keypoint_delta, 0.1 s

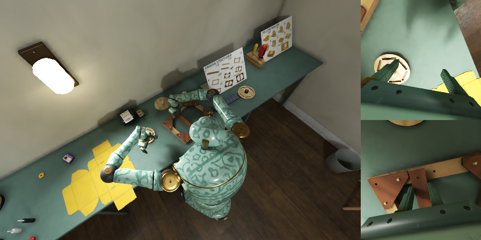R -136 1169 749, 0 100 1, 69 0 73, 35. L -334 1102 451, 1 100 0, -25 0 -97, 108. Base. Camera 1999, -8 86 51, 100 9 0

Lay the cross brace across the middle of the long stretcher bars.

R500503500507499507494499493 L500500500 B500500500
